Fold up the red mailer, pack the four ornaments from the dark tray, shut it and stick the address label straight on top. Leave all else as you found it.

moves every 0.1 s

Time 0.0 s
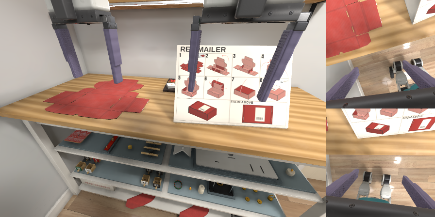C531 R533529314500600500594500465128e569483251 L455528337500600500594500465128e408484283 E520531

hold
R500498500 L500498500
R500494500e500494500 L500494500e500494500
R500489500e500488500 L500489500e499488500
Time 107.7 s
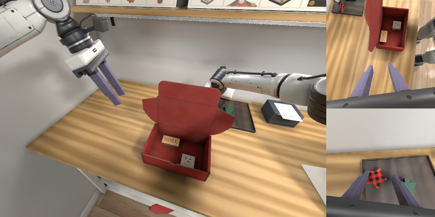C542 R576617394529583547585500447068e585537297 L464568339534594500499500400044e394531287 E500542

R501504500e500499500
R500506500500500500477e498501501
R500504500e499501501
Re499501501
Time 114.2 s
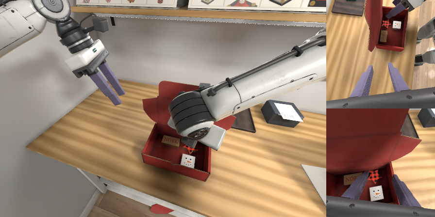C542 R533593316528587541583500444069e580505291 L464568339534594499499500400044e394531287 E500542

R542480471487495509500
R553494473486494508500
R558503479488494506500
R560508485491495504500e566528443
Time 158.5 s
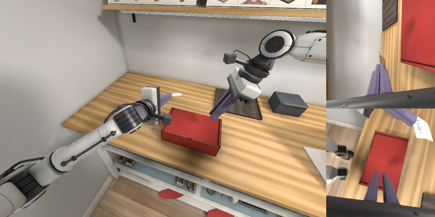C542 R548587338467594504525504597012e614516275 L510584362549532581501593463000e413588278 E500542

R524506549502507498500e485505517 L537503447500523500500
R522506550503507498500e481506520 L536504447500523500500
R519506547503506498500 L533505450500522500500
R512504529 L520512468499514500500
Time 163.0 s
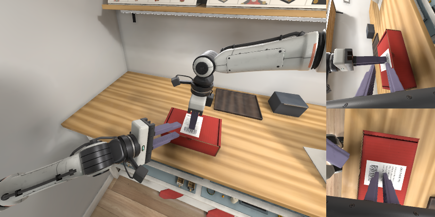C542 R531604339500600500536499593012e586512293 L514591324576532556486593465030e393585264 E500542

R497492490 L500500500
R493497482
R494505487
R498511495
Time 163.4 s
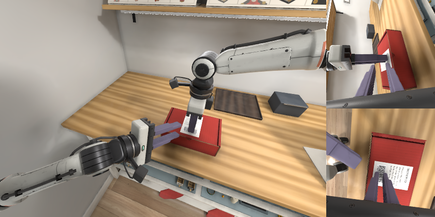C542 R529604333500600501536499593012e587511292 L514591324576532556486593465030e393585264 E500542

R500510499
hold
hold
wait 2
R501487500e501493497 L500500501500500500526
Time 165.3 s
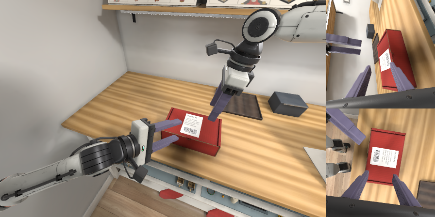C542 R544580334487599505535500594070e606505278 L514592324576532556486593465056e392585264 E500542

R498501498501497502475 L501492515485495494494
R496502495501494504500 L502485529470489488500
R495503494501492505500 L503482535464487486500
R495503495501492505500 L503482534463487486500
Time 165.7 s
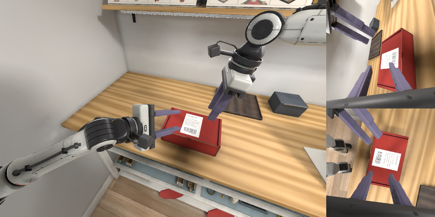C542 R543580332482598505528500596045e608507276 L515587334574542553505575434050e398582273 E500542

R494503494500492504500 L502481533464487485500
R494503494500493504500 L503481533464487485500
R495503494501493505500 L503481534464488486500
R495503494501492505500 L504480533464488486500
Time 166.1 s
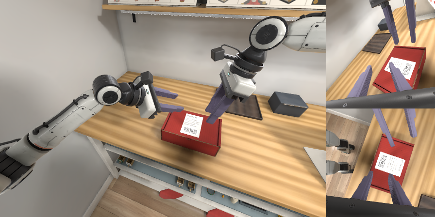C542 R541582330475597504517501599045e611510275 L516578349575552540531525409050e408576285 E500542

R495503494501492505500 L504479532465487486500
R494503494501493505500 L503479533465487486500
R495502494500493505500 L503480533465487486500
R495502494500493504500 L504481530467487487500
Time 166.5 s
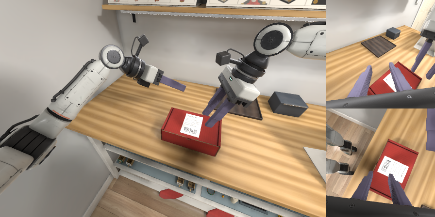C542 R538583327468595501505500600045e614513274 L518569363581554526547468418050e421567294 E500542

R497502497501495502500 L502488519479492492500
hold
hold
L500501500501499500500
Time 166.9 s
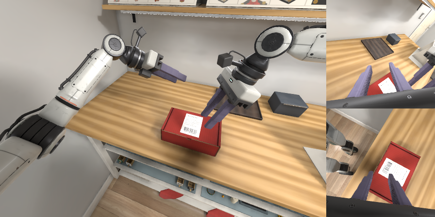C542 R537583326466594501501499600045e614514274 L519566368583552521550450429050e426563297 E500542

hold
hold
hold
hold
R501500499
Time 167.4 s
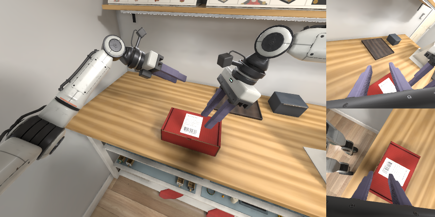C542 R538583326466594501501499600045e614514274 L519566368583552522550450429050e426563296 E500542

hold
hold
hold
B500500499
B501500494
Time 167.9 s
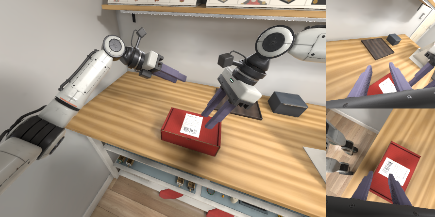C542 R538583326466594501501499600045e615514274 L519566368583552522550450429050e426563296 E500542

B502500485
B503500475
B504500464
R501500500 L501500500 B505500454
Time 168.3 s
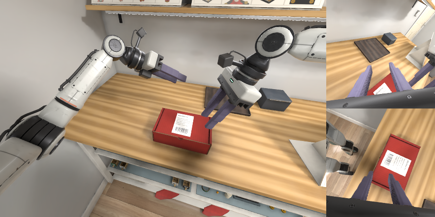C542 R538583326466594501501499600045e614514276 L519566368583552522550450429050e425563295 E500542

L502500500 B506500446
B506499439
R501500500 B507499433
R501500499e500498499 B508499427
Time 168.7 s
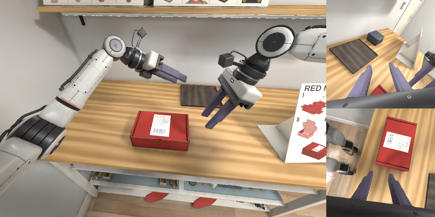C542 R538583326466594501501499600045e613514276 L519566368583552522550450429050e424563294 E500542

Re499496499 B508500424
R500500500499500500500 L500500500 B508500422
B509500421
B509499422
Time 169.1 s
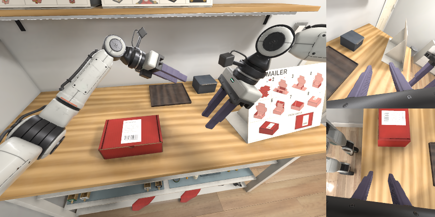C542 R538583326466594500501500600045e613513276 L519566368583552522550450429050e424563294 E500542

B508499425
B508499429
B507500433
B506500440
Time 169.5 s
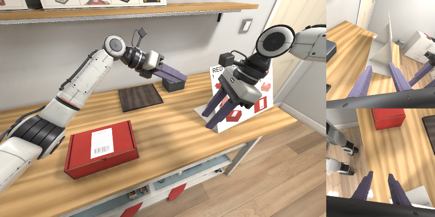C542 R538583326466594500501500600045e614513273 L519566368583552522550450429050e426563297 E500542

B505500448
B505500457
R499500500 L499500500 B504500466
R499500500500500500500 B503500476
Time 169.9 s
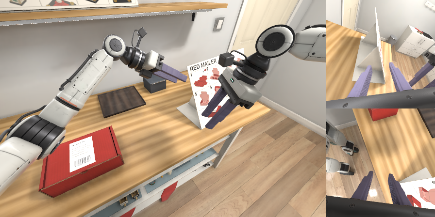C542 R538583326466594500501500600045e614513274 L519566368582552522550450429050e425563296 E500542

R499500500 L498500500 B501500487
R499500500
hold
hold
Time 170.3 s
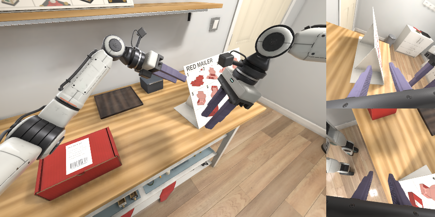C542 R538583326466594500501500600045e615513274 L519566368583552522550450429050e426563297 E500542

hold
R500500500 L500500500
hold
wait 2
L512510505
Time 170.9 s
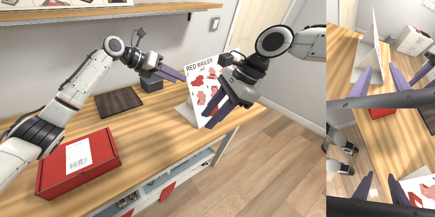C542 R538583326466594500501500600045e614513274 L519567368583552522550450429050e426563297 E500542

L523519510500499500490
L526520510
L523516508
L521513507
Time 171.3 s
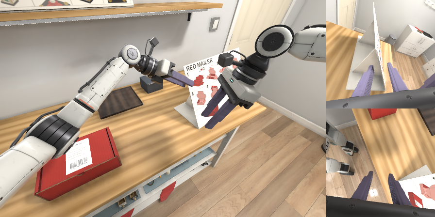C542 R538583326466594500501500600045e614513274 L530575372583552522550450430040e435564297 E500542

L519511506
L511507503
L503503501
hold
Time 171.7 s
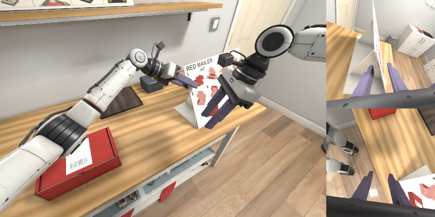C542 R538583326466594500501500600045e614513274 L534577373582552522551450430040e440564298 E500542

L500500500500500500460
hold
hold
hold
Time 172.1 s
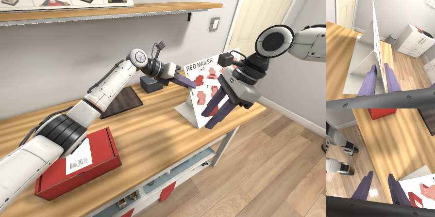C542 R538583326466594500501500600045e614513274 L534577373582552522551450430013e440564298 E500542

hold
hold
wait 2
L497499499
L494499497
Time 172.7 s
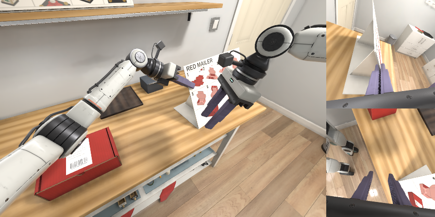C542 R538583326466594500501500600045e614513274 L534577373583552522550450430003e439564298 E500542

L488499495
L484499492
L478499489
L474499486
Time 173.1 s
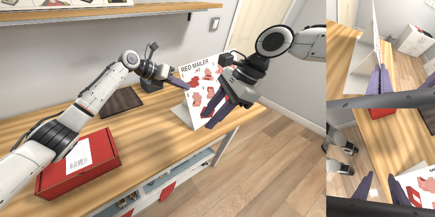C542 R538583326466594500501500600045e614513274 L527577370582552522551450430003e432568296 E500542

L469500484
L466500482
L463500481
L461499479e463507483
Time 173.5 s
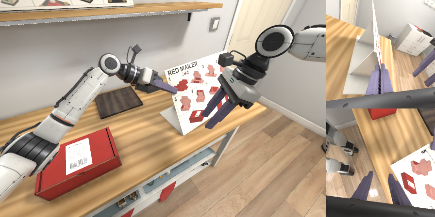C542 R538583326466594500501500600045e614513274 L512577362582552523551450430003e418573290 E500542

L459499479
L459499479
L459500478
L460499479
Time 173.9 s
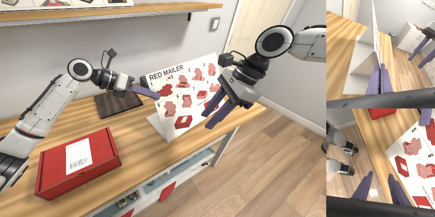C542 R538583326466594500501500600045e614513274 L494577353582552523551450430003e403576281 E500542

L462499480
L464499482
L468499484
L472499486
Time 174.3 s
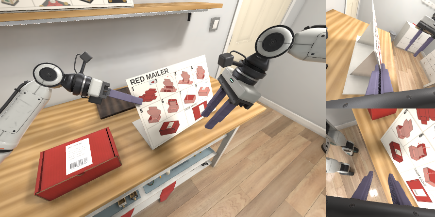C542 R538583326466594500501500600045e614513274 L478577345582552522551450430003e391576271 E500542

L477500488
L482500491
L488500494
L492500496
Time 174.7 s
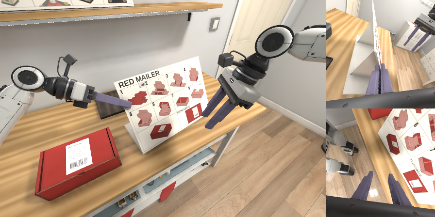C542 R538583326466594500501500600045e614514274 L470577341582552522551450430003e386576265 E500542

hold
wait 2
L500500500500500500537
hold
hold
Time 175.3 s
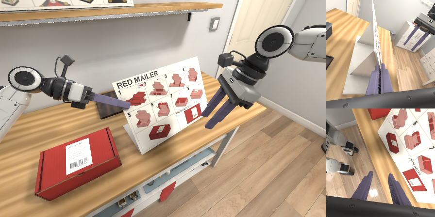C542 R538583326466594500501500600045e614513274 L469577340582552522551450430003e385576265 E500542

hold
hold
hold
L493497498500500500506
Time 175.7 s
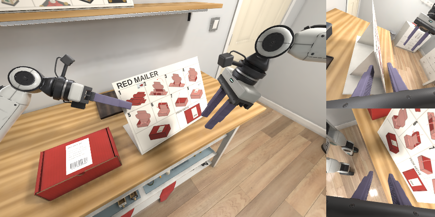C542 R538583326466594500501500600045e614513274 L469577340583552522551450430040e385576265 E500542

L483490495
L475484493500500500524
L472482492
L470481492
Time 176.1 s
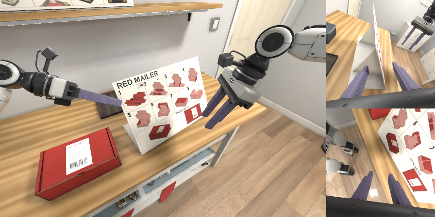C542 R538583326466594500501500600045e614513274 L461572338582552523551450430070e381572261 E500542

L468480491
L475483492
L488492496
hold
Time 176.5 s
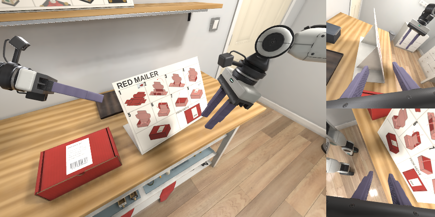C542 R538583326466594500501500600045e614513274 L450565335583552523551450430070e377568258 E500542

hold
hold
hold
hold
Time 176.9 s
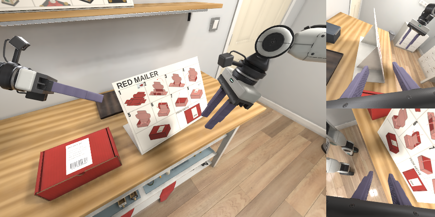C542 R538583326466594500501500600045e614513274 L450565335583552522551450430070e377568258 E500542

hold
hold
hold
hold
